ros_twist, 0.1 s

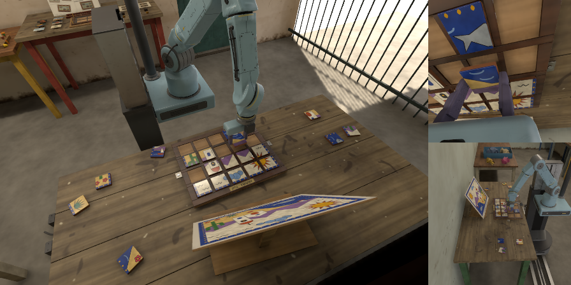R 178 -412 54, 0 -1 -100, 100 1 0, 51. Base. Camera -113 -899 656, 22 63 -75, 93 -37 -4

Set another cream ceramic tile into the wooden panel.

twist: {linear: {x: 0.000, y: 0.007, z: -0.056}, angular: {x: 0.33, y: -0.28, z: -0.04}}
gripper: {position: 0.046}
cmd_vel: {linear: {x: 0.000, y: 0.000}, angular: {z: 0.00}}
